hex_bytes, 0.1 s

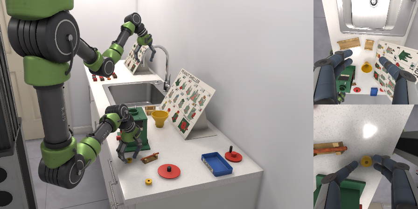R -102 682 989, -6 100 -4, -80 -7 -60, 35, tips 0 -27 145, 12 25 147, -12 26 147. L -62 377 1562, 0 100 0, 96 0 28, 62, tips 0 40 146, 12 -39 147, -12 -39 147. Base. Camera 709, 1 39 92, 100 -3 0

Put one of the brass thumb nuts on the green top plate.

800800800800800800B85800800800800800800800800800800800800800800800816800800800800800800800800800800800800
